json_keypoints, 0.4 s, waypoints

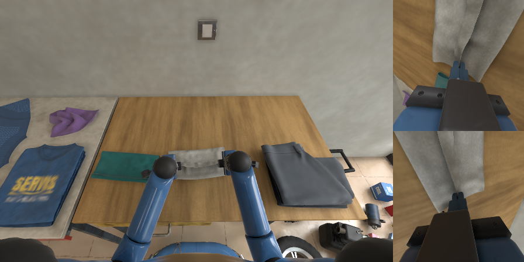R 486 -129 826, 46 5 -89, 88 9 46, 3. L 468 109 826, 47 4 -88, -88 -9 -47, 3. Base. Head 0 52. Camera 106 0 1541, 62 0 -78, 0 -100 0
{"right": {"points": [430.9, -135.2, 932.6, 476.3, -130.3, 821.0, 496.3, -128.3, 831.6]}, "left": {"points": [411.9, 104.3, 932.3, 457.9, 108.2, 820.9, 478.0, 110.3, 831.7]}, "base": [0.0, 0.0, 0.000], "head": [-0.001, 0.902]}

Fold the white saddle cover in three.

{"right": {"points": [430.2, -134.6, 934.3, 469.4, -130.9, 820.3, 491.9, -128.6, 830.8]}, "left": {"points": [411.4, 103.3, 934.2, 450.4, 107.0, 820.0, 473.7, 109.4, 831.0]}, "base": [-0.1, 0.0, 0.000], "head": [-0.003, 0.903]}
